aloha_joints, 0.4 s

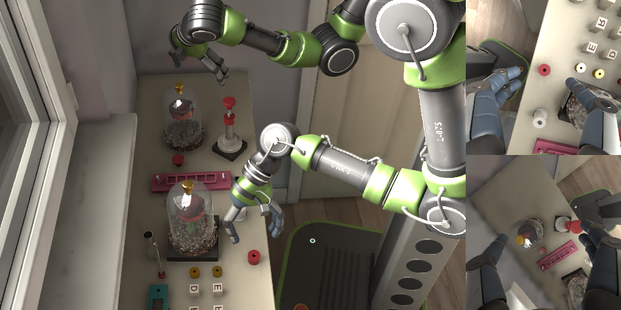R joints -32 15 107 -40 -99 -157, 507 -76 996, -8 -33 -94, -97 23 0, 115, tips 0 -67 145, 12 65 147, -12 65 147. L joints -17 -30 123 -40 -76 -137, 291 260 832, -15 27 -95, 88 48 0, 71, tips 0 45 145, 12 -44 147, -12 -44 147. Torso joints 668. Base. Camera 181 893 1795, 16 -65 -74, -97 -24 -1
[-0.298, -0.525, 2.143, -0.699, -1.320, -2.383, 0.57, 0.000, 0.045, 0.145, 0.012, -0.044, 0.147, -0.012, -0.044, 0.147, -0.559, 0.257, 1.872, -0.705, -1.729, -2.736, 0.91, 0.000, -0.067, 0.145, 0.012, 0.065, 0.147, -0.012, 0.065, 0.147, 0.668, 0.000, 0.000, 0.000]

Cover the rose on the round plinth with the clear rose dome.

done
